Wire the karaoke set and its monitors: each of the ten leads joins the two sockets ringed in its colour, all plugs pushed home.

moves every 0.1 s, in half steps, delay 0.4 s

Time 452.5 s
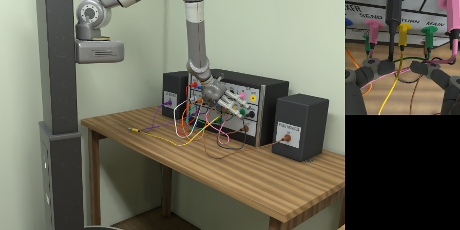C515 R560614676550581531565488425026t500474658i530624657m500523660r470624657e505464638

R447458462498478507500e453460426
R449458466499478509500e448464417
R452464469497478510500e449472415
R447484479498476505500
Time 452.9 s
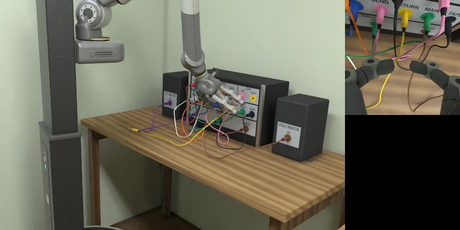C515 R550607669546583533570490429024t500475658i530624657m500522661r470625657e499456631

R441504490499474503500
R424518497497470503500
R411524497495466504500
R406528499494464502500
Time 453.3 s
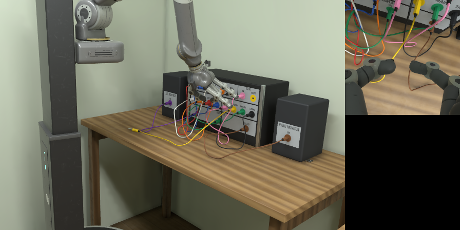C515 R537599661534586539582492444022t500476658i530624657m500522661r470625657e487447612

R407532503493464503500
R411534508493464503500
R415536513493464503500
R420536521494464502500
